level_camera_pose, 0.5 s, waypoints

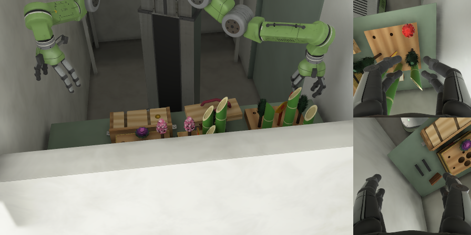R -443 883 1093, 0 100 0, 88 0 -48, 126, tips 18 -74 147, 18 74 147, -18 74 147, -18 -74 147. L 462 1018 1161, 0 100 0, 100 0 -7, 44, tips 19 30 147, 18 -30 146, -18 -30 146, -18 30 146. Base. Camera 1188, -2 70 71, 100 3 0
R389721523500600500588500452126t500500500i500500500m500500500r500500500 L616754540500600500600500493044t500500500i500500500m500500500r500500500 B500500500

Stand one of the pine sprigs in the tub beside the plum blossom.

L616765540500600500600500493035t500495500i500505500m500505500r500495500
